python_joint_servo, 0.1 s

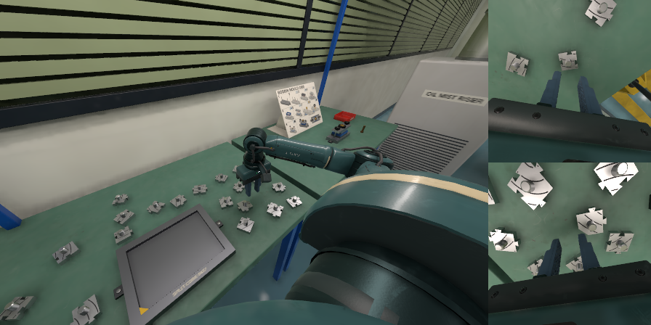R joints 38 67 -40 113 -107 97 -138, 398 -351 59, 1 0 -100, 10 99 0, 28. L joints 105 48 -113 90 -80 78 -111, 506 277 110, -1 0 -100, -50 87 0, 28. Torso joints 403. Base. Camera 96 -56 496, 62 -52 -59, -64 -77 0
right.servo_j([0.663, 1.174, -0.690, 1.966, -1.862, 1.692, -2.412])
right.gripper.move(0.028)
left.servo_j([1.825, 0.838, -1.974, 1.570, -1.392, 1.365, -1.941])
left.gripper.move(0.028)
torso.move(0.403)
base.move(0.000, 0.000, 0.000)

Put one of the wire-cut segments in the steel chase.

right.servo_j([0.677, 1.109, -0.720, 2.010, -1.898, 1.723, -2.327])
